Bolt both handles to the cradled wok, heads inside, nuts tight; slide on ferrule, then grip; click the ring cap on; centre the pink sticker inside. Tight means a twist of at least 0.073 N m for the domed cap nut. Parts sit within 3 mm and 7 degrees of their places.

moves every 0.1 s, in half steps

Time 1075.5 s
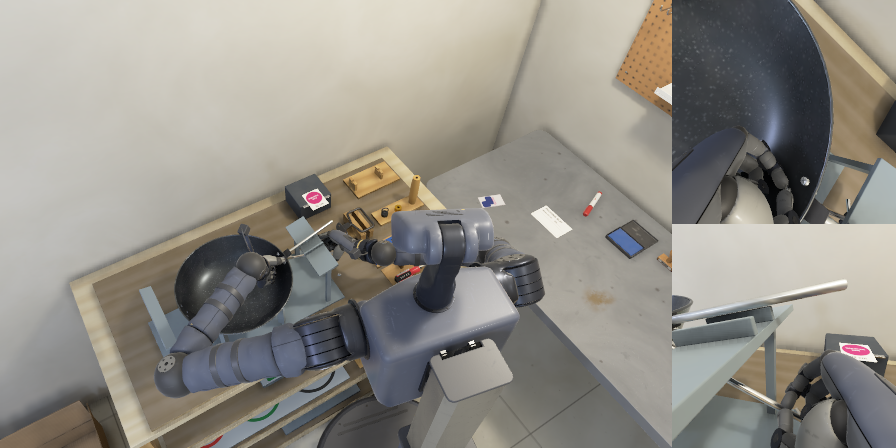C552 R490852491432572490457470585000t518542605i519556607m507545563r489543556l478542551e614819470 L464834471567552553567427486000t518464605i519446607m506456566r490459559l479459553e417791368

hold
R500500500498500499500
R502502501
R503502503
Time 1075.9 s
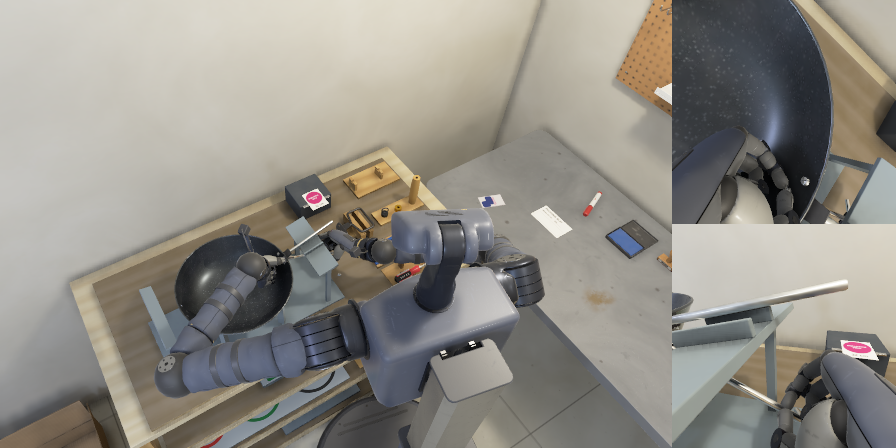C552 R490852490432573489456472585000t518542605i519556607m507545563r489543556l478542551e614818471 L464834471567552553567427486000t518464605i519446607m506456566r490459559l479459553e417791368

R503504503
R504504502
R503506497
hold
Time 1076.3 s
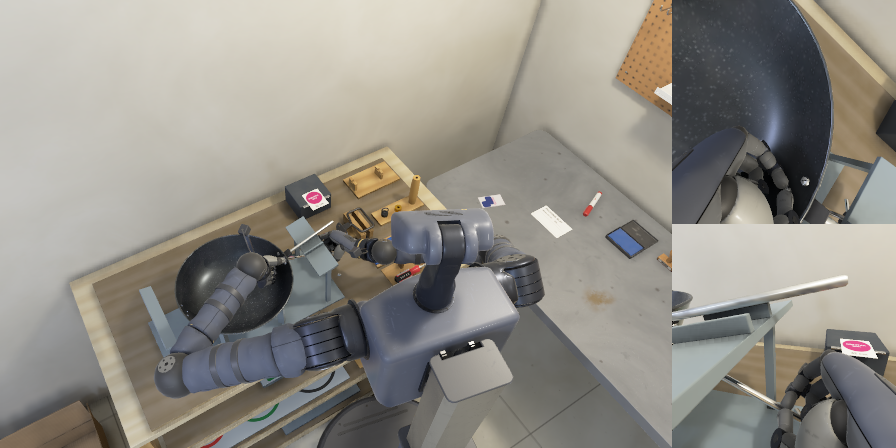C552 R491853490432573489456472585000t518542605i519556607m507545563r489543556l478542551e614818470 L464834471567552553567427485000t518464605i519446607m506456566r490459559l479459553e417791368

R499500497
hold
Lt499498500i501504498
hold
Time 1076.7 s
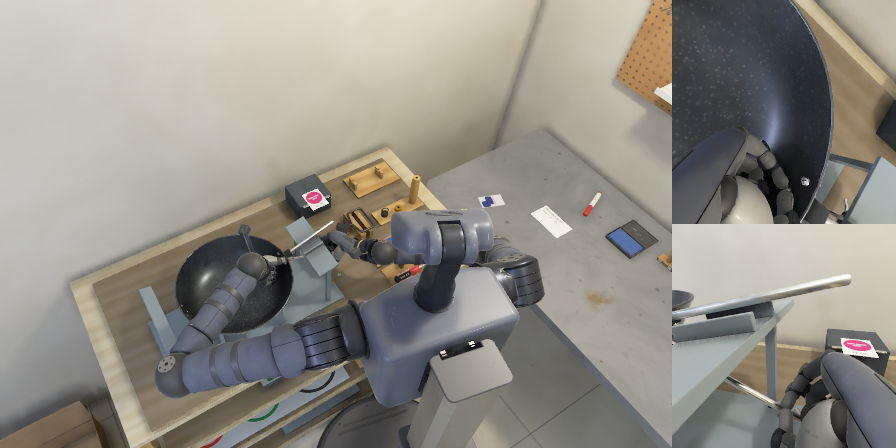C552 R490853490432573489456472585000t518542605i519556607m507545563r489543556l478542551e614819470 L464834471567552553567427485000t518464606i519446608m506456566r490459559l479459553e417791368

hold
hold
hold
R501502503
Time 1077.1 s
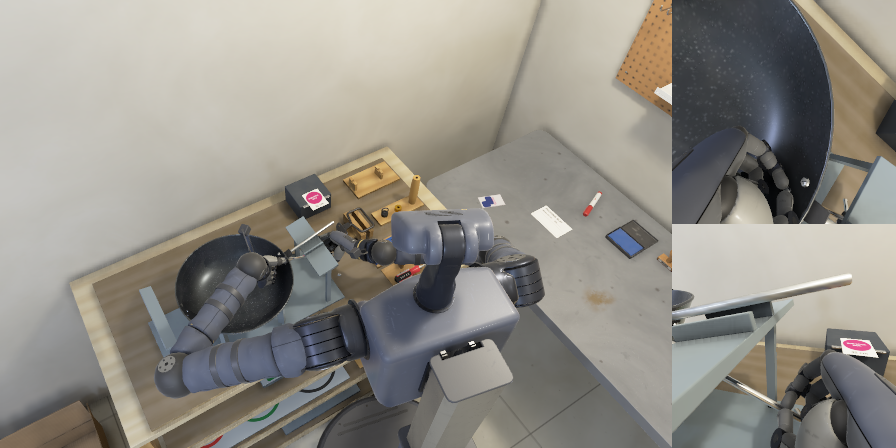C552 R491853490432573489456472585000t518542605i519556607m507545563r489543556l478542551e614819470 L464834471568552552567427485000t517465606i519447608m506456566r490459559l479459553e417791368

hold
hold
hold
R502498496
hold
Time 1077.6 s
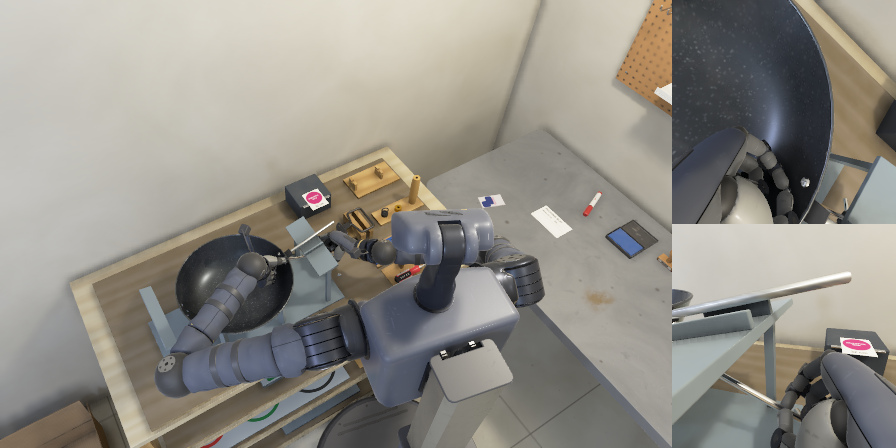C552 R491853490432573489456472585000t518542605i519556607m507545563r489543556l478542551e614819470 L464834471568552552567427485000t517465606i519447608m506456566r490459559l479459553e417791368

R502500496
R499500497
R498498499
R498498499
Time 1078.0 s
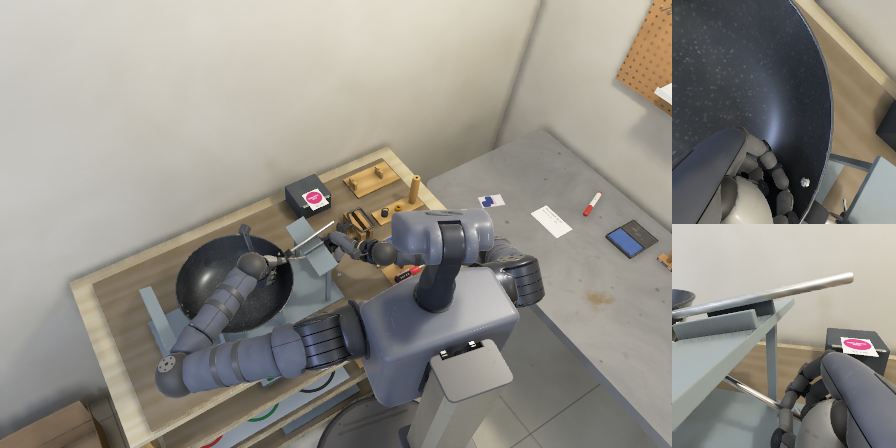C552 R491853490432573489456472585000t518542605i519556607m507545563r489543556l478542551e614819470 L464834471568552552567427485000t517465606i519447608m506456566r490459559l479459553e417791368

hold
hold
R500498500
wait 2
Lt500496499i500504497
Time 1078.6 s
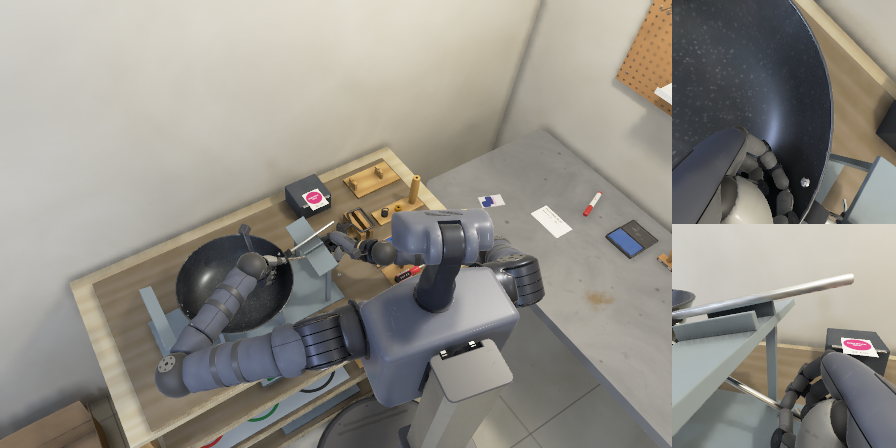C552 R491853490432573489456472585000t518542605i519556607m507545563r489543556l478542551e614819470 L464834471567552552567427485000t517465606i519447608m506456566r490459559l479459553e417791368

hold
R498498499
R496498498495496496500
R498498499487490490500
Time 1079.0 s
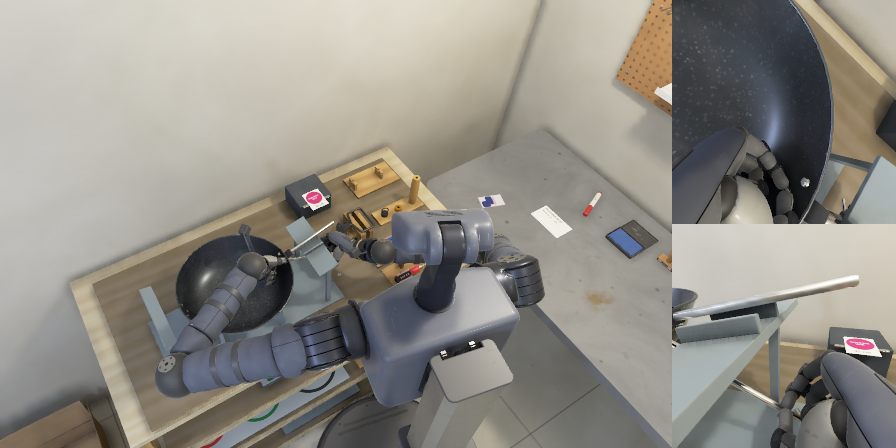C552 R490853489434574486454475585000t518542605i519556607m507545563r489543556l478542551e614818471 L464834470567552553567427485000t517464606i519447608m506456566r490459559l479459553e417791368

R499498502480486486500
R499498502476486485500e483424558
R500498500477484483500
R500498500479484484500
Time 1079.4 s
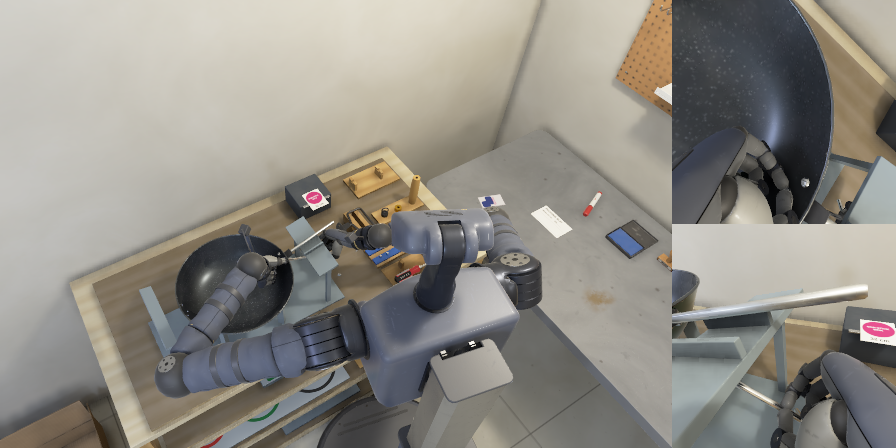C552 R490853488446577467443495582000t518542605i519556607m507545563r489543556l478542551e610803483 L464834471567552553567427485000t517464606i519447608m506456566r490459559l479459553e417791368

R498498499478484486500
R500498500476486485500
R499498502477486483500
R501498503479486484500e456434520
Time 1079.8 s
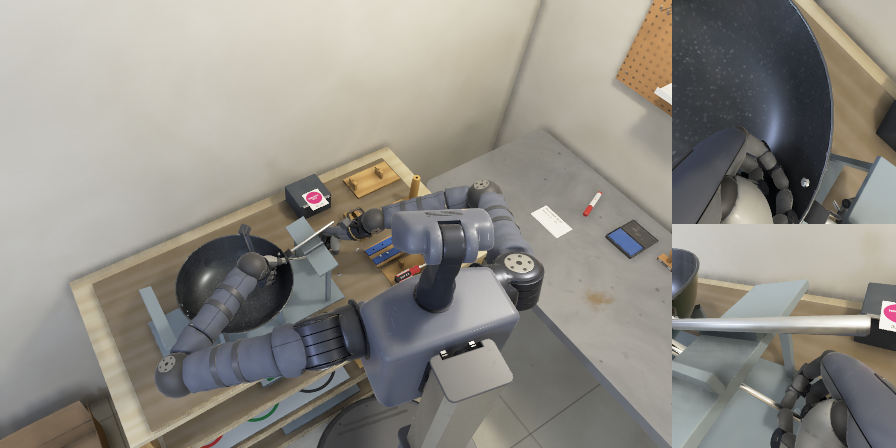C552 R491853488460576449435515574000t518542605i519556607m507545563r489543556l478542551e602784491 L464834471567552553567427485000t517464606i519447608m506456566r490459559l479459553e417791368

R500498504479486484500
R500498500477486483500
R498496499476486485500
R499500497476484485500
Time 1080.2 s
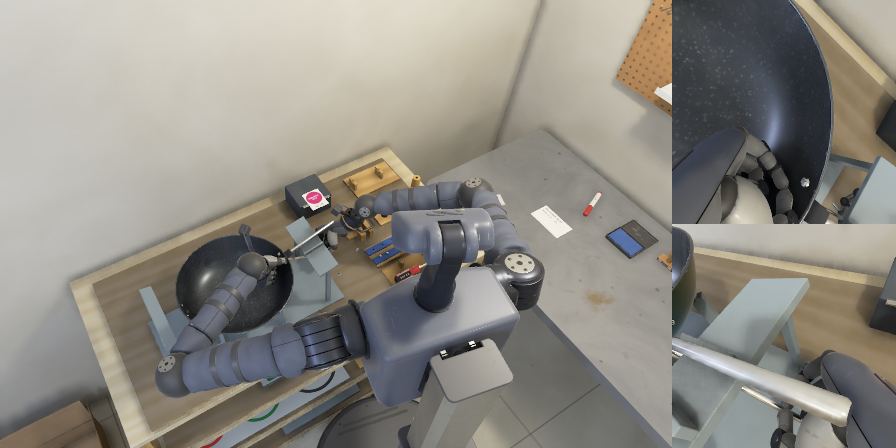C552 R491852488474570433431535563000t518542605i519556607m507545563r489543556l478542551e596783491 L464834471567552553567427485000t517464606i519447608m506456566r490459559l479459553e417791368

R498500499476484485500
R498500499476486485500
R498500499479486484500t504523484
R498500499479486484500
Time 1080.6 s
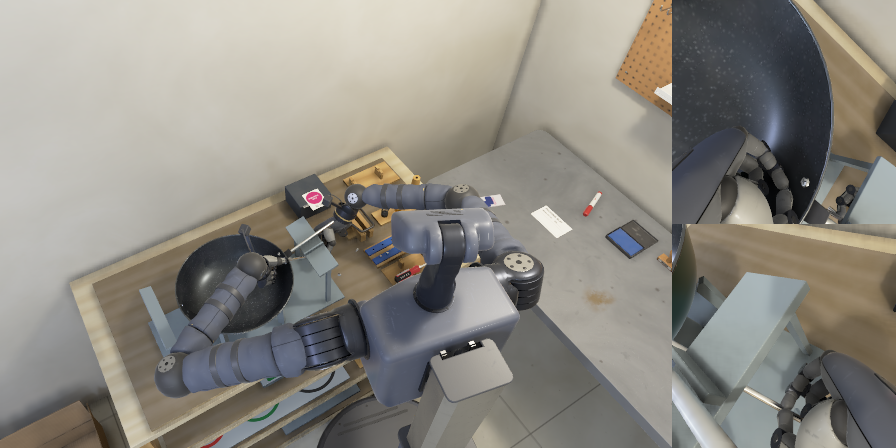C552 R492852488491559420430553548000t518542605i519556607m507545563r489543556l478542551e587787489 L464834471567552553567428485000t517464606i519447608m506456566r490459559l479459553e417791368

R498498499478486486500
R498500499478484486500
R497500501479484484500
R497500501479486484500
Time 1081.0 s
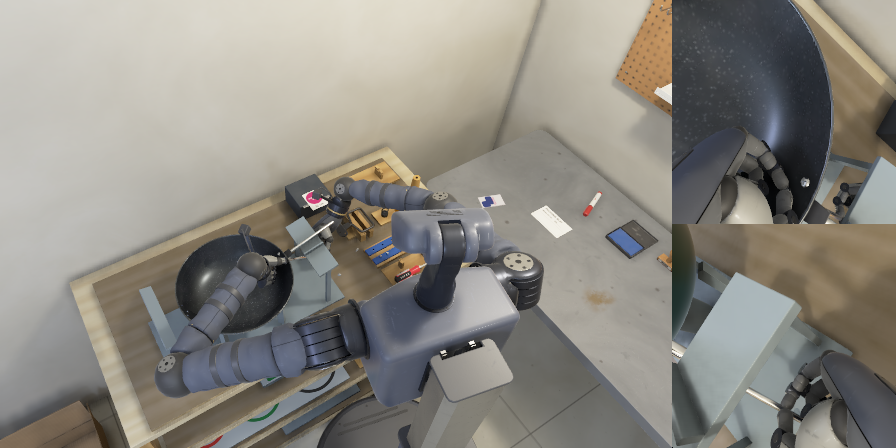C552 R492852488506545411432567530000t518542605i519556607m507545563r489543556l478542551e573789484 L464834471567552553567428485000t517464606i519447608m506456566r490459559l479459553e417791368

R498498499482488487500
R501498498490494493500
hold
R501500498 Lt501496498i501504498m500499499r499499499l500500499
